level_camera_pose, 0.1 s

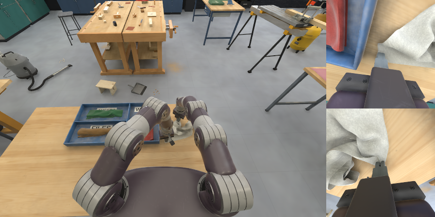R 125 875 567, 0 100 1, -81 0 58, 2. L 21 876 393, 0 100 0, 98 0 21, 0. Base. Head 0 52. Camera 1690, 0 79 61, 100 0 0
R531719392500600501419500558002 L505719348500600500598500521000 B500500500 E500500

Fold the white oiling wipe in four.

R531720392500600501419500558000 L505719348500600500598500521004
